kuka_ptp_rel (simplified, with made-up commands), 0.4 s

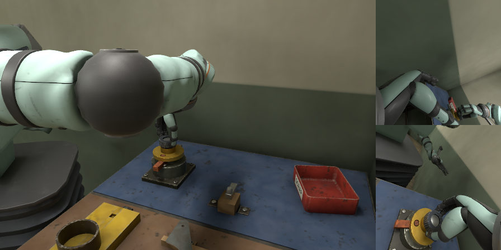R joints 88 51 -78 102 135 -66 -32, 423 -30 100, 0 -1 -100, -33 94 -1, 35, tips 13 16 105, 20 64 105, 5 63 106. L joints -58 8 -1 141 -54 39 158, 220 210 104, 55 -78 31, -83 -49 24, 81, tips 13 10 103, 18 -89 104, 3 -90 105. Torso joints 234. Camera 361 -676 394, 16 92 -37, 98 -18 -3

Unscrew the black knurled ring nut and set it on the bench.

R: PTP_REL {A1 -0.18, A2 -5.05, A3 2.11, A4 -7.31, A5 10.18, A6 -15.29, A7 -13.01}
R: GRIP(35.3)
R: SET_thumb({thumb_x -0.3, thumb_y -13.2, thumb_z 2.1})
R: SET_index({index_x 0.6, index_y 8.2, index_z 1.0})
R: SET_middle({middle_x 0.0, middle_y 8.7, middle_z 1.5})
L: PTP_REL {A1 -0.17, A2 -0.09, A3 -0.06, A4 0.05, A5 -0.01, A6 0.17, A7 -0.21}
